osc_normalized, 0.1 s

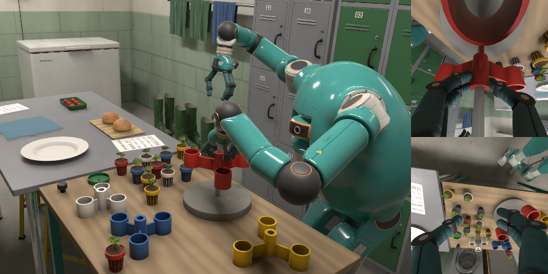R 383 -263 304, 13 11 -98, -63 77 0, 61, tips 0 -40 145, 12 38 146, -12 38 146. L 413 26 182, -4 -63 -77, 100 -6 -1, 24, tips 0 22 145, 12 -20 147, -12 -20 146. Base. Camera 616 1172 675, -13 -93 -35, -99 12 3

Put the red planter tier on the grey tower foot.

[0.000, 0.000, 0.000, 0.000, 0.000, 0.000, 0.03, 0.000, 0.000, 0.000, 0.000, 0.000, 0.000, 0.000, 0.000, 0.000, -0.001, 0.000, -0.119, 0.000, 0.000, 0.000, 0.84, 0.000, 0.000, 0.000, 0.000, 0.000, 0.000, 0.000, 0.000, 0.000, 0.000, 0.000, 0.000]
